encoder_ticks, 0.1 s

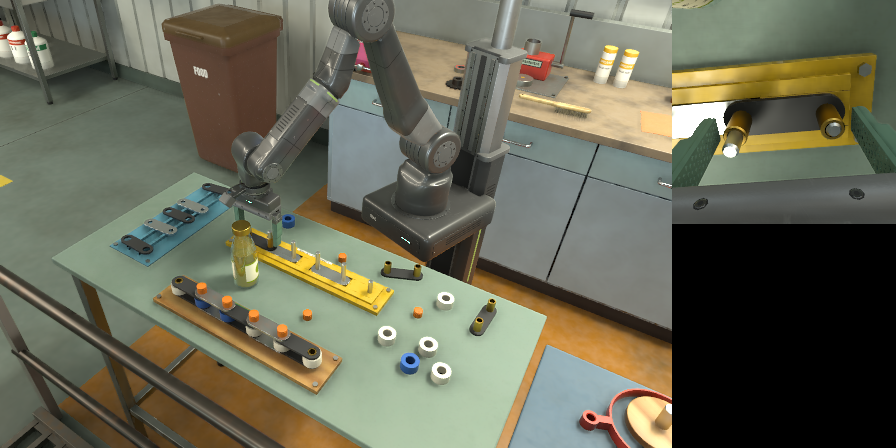R joints 8 40 94 0 46 -26, 513 -126 907, 0 0 -100, 31 -95 0, 101. Torso joints 478. Base. Camera 1015 736 1689, -52 -60 -61, -77 64 3
2134,2508,3116,2048,2568,1755,101,478,0,0,2048

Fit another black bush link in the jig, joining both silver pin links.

2132,2481,3110,2048,2601,1751,101,478,0,0,2048
